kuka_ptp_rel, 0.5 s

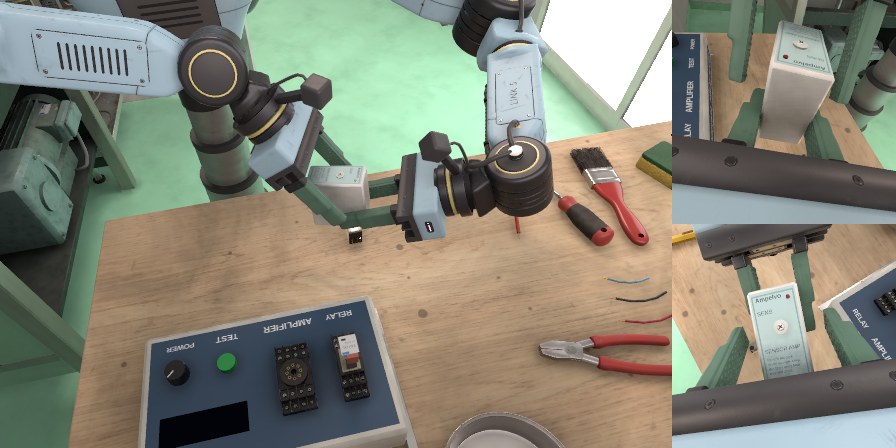R joints 102 0 -104 88 -95 42 24, 443 190 1074, 25 55 -80, 93 -36 4, 75. L joints 67 50 -75 74 -33 86 -99, 450 202 1048, -32 -88 -36, -93 36 -5, 38. Torso joints 347. Camera 835 123 1487, -63 10 -77, 20 98 -4

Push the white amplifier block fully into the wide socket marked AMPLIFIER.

R: PTP_REL {A1 0.04, A2 0.12, A3 -0.04, A4 0.22, A5 -0.13, A6 0.00, A7 0.16}
R: GRIP(27.7)
L: GRIP(27.6)
